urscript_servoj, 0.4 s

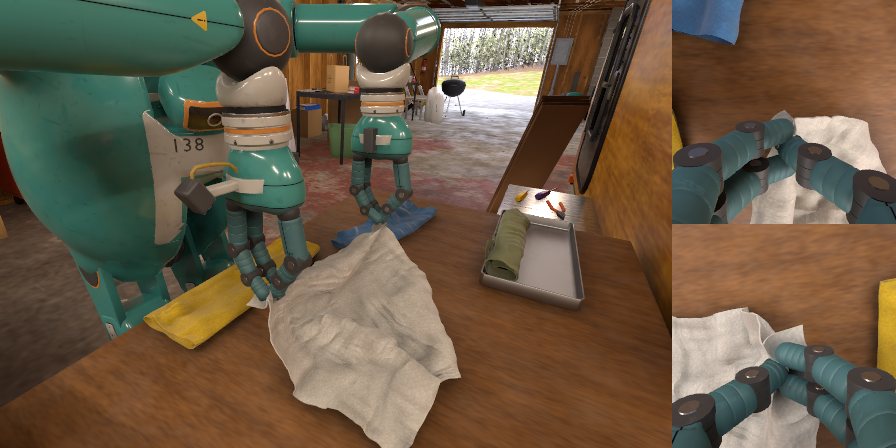R joints 80 58 -70 118 82 -86 -100, 401 -151 920, 6 0 -100, -100 6 -6, 0, tips 0 -6 146, 12 3 146, -12 4 146. L joints 91 48 -79 111 -95 81 81, 415 81 926, 7 -1 -100, 100 -1 7, 0, tips 0 5 145, 12 -2 146, -12 2 144. Torso joints 481. Base. Camera 624 -394 1138, -47 78 -41, 85 53 3
servoj([1.3911, 1.0178, -1.2154, 2.0584, 1.4331, -1.5050, -1.7446]) # right
rq_move(255) # right
set_thumb([0.000, -0.006, 0.146]) # right
set_index([0.012, 0.003, 0.146]) # right
set_middle([-0.012, 0.004, 0.146]) # right
servoj([1.5815, 0.8410, -1.3733, 1.9293, -1.6513, 1.4217, 1.4192]) # left
rq_move(255) # left
set_thumb([0.000, 0.005, 0.145]) # left
set_index([0.012, -0.002, 0.146]) # left
set_middle([-0.012, 0.002, 0.144]) # left
set_torso([0.481])
set_base([0.000, 0.000, 0.0000])

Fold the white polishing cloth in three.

servoj([1.4677, 1.0411, -1.1690, 1.9979, 1.4582, -1.5456, -1.8298]) # right
set_thumb([0.000, 0.023, 0.127]) # right
set_index([0.012, -0.018, 0.133]) # right
set_middle([-0.012, -0.018, 0.133]) # right
servoj([1.6474, 0.8553, -1.3327, 1.8870, -1.6343, 1.4577, 1.3805]) # left
set_thumb([0.000, -0.021, 0.127]) # left
set_index([0.012, 0.019, 0.133]) # left
set_middle([-0.012, 0.017, 0.134]) # left
set_base([0.000, 0.000, 0.0001])
